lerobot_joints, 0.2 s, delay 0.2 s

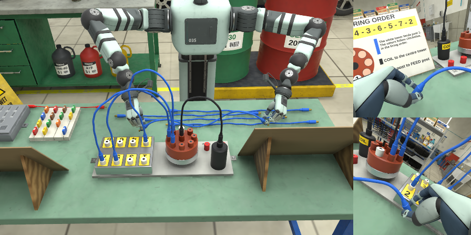R joints 121 57 39 110 22 13 -36, 549 -242 69, 8 33 -94, 100 -5 7, 4, tips 13 27 104, 13 50 105, 6 38 53, -9 36 47. L joints 89 75 76 113 22 11 -41, 525 236 70, 14 -59 -79, -99 -14 -7, 4, tips 12 -27 105, 13 -50 106, 6 -38 53, -8 -36 47. Torso joints 694. Base. Camera 1477 -88 856, -78 -2 -63, -1 100 -2
{"right_j1.pos": 121.3, "right_j2.pos": 56.9, "right_j3.pos": 38.9, "right_j4.pos": 109.5, "right_j5.pos": 21.9, "right_j6.pos": 13.3, "right_j7.pos": -36.1, "right_grip.pos": 5, "right_thumb_x.pos": 13.5, "right_thumb_y.pos": 27.4, "right_thumb_z.pos": 103.9, "right_index_x.pos": 13.4, "right_index_y.pos": 50.0, "right_index_z.pos": 105.0, "right_middle_x.pos": 5.6, "right_middle_y.pos": 38.1, "right_middle_z.pos": 52.6, "right_ring_x.pos": -8.7, "right_ring_y.pos": 35.6, "right_ring_z.pos": 47.1, "left_j1.pos": 88.9, "left_j2.pos": 74.7, "left_j3.pos": 75.5, "left_j4.pos": 113.4, "left_j5.pos": 21.6, "left_j6.pos": 11.1, "left_j7.pos": -41.1, "left_grip.pos": 5, "left_thumb_x.pos": 12.3, "left_thumb_y.pos": -27.3, "left_thumb_z.pos": 104.7, "left_index_x.pos": 13.1, "left_index_y.pos": -49.6, "left_index_z.pos": 105.6, "left_middle_x.pos": 5.9, "left_middle_y.pos": -37.6, "left_middle_z.pos": 52.8, "left_ring_x.pos": -8.5, "left_ring_y.pos": -36.2, "left_ring_z.pos": 47.0, "t1.pos": 693.6, "forward.pos": 0.0, "left.pos": 0.0, "turn_left.pos": 0.0}

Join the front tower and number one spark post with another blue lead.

{"right_j1.pos": 121.1, "right_j2.pos": 61.3, "right_j3.pos": 41.5, "right_j4.pos": 97.4, "right_j5.pos": 16.1, "right_j6.pos": -4.5, "right_j7.pos": -35.8, "right_grip.pos": 0, "right_thumb_x.pos": 14.6, "right_thumb_y.pos": 36.1, "right_thumb_z.pos": 101.1, "right_index_x.pos": 14.7, "right_index_y.pos": 41.5, "right_index_z.pos": 102.0, "right_middle_x.pos": 5.5, "right_middle_y.pos": 38.1, "right_middle_z.pos": 52.5, "right_ring_x.pos": -8.6, "right_ring_y.pos": 35.3, "right_ring_z.pos": 47.9, "left_j1.pos": 85.2, "left_j2.pos": 66.2, "left_j3.pos": 81.0, "left_j4.pos": 117.7, "left_j5.pos": 15.7, "left_j6.pos": 22.9, "left_j7.pos": -27.5, "left_grip.pos": 0, "left_thumb_x.pos": 14.4, "left_thumb_y.pos": -38.6, "left_thumb_z.pos": 101.4, "left_index_x.pos": 15.2, "left_index_y.pos": -38.9, "left_index_z.pos": 102.4, "left_middle_x.pos": 5.9, "left_middle_y.pos": -37.6, "left_middle_z.pos": 52.7, "left_ring_x.pos": -8.5, "left_ring_y.pos": -35.5, "left_ring_z.pos": 47.0, "t1.pos": 692.7, "forward.pos": 0.0, "left.pos": 0.0, "turn_left.pos": 0.0}
